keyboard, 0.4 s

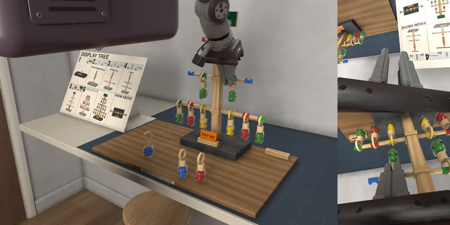R 169 185 825, 30 87 39, -80 0 60, 4. L -238 104 1017, 46 87 20, -39 0 92, 21. Base. Camera 432, 0 32 95, 100 1 0

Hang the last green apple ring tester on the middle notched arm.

R> f6 w1 x4
